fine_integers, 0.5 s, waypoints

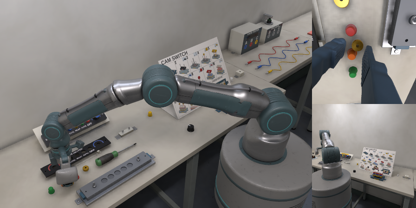R 350 660 41, -8 1 -100, -99 11 8, 35. Base. Camera -475 775 956, 69 -42 -59, -52 -86 0
34988,66021,4102,20614,-22951,-916,3488,0,0,0

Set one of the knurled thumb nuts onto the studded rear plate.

34950,65825,1092,20701,-22847,-910,3488,-10,12,2
